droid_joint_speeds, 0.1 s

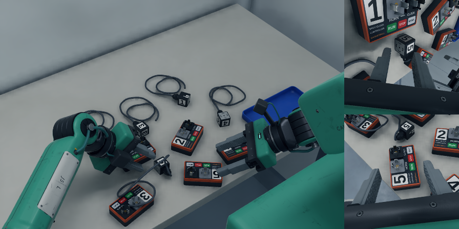R joints 55 69 -86 134 -150 28 36, 464 -155 70, 51 64 -57, 79 -62 0, 66. L joints 54 26 -62 89 -86 71 36, 577 -14 49, -18 -69 -70, -14 -69 71, 33. Torso joints 555. Camera -92 432 959, 57 -45 -69, -59 -81 3

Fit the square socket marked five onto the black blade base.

[0.00, 0.00, 0.00, 0.00, 0.00, 0.00, 0.00, 0.40, 0.31, 0.03, -0.27, 0.35, -0.66, 0.07, 0.68, 0.70, 0.000]
